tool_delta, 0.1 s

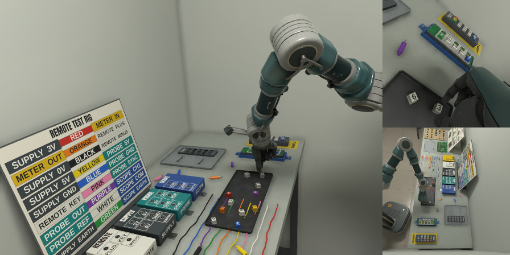R 201 512 1009, -1 100 0, 37 0 93, 11, tips 15 29 125, 15 65 126, 6 44 74, -10 40 66, -21 39 59. Base. Camera 561, -3 32 95, 100 10 0

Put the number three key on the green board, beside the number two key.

R496505508500500500501t500499500i499499500m500500500r500500500l500500500 B500500500
